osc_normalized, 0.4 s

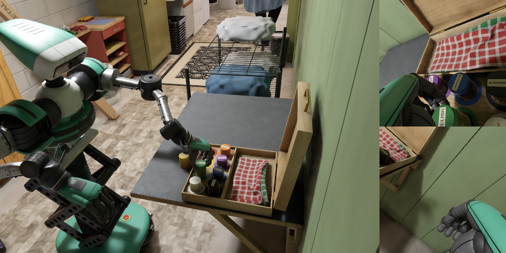R 426 -374 200, 14 2 -99, 99 9 14, 35, tips 15 22 124, 21 71 125, 4 72 125, -13 72 122, -27 73 109. L 621 10 85, -2 3 -100, -79 -62 0, 37, tips 15 -14 124, 22 -66 126, 4 -65 126, -12 -59 122, -28 -61 109. Base. Camera 881 -825 837, -28 79 -55, 96 28 -8

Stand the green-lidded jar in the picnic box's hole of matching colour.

[0.000, 0.000, 0.000, 0.000, 0.000, 0.000, 0.28, 0.000, 0.000, 0.000, 0.000, 0.000, 0.000, 0.000, 0.000, 0.000, 0.000, 0.000, 0.000, 0.000, 0.000, 0.000, 0.002, -0.001, -0.026, 0.000, 0.000, 0.000, 0.54, 0.000, 0.000, 0.000, 0.000, 0.000, 0.000, 0.000, 0.000, 0.000, 0.000, 0.000, 0.000, 0.000, 0.000, 0.000, 0.000, 0.000, 0.000]
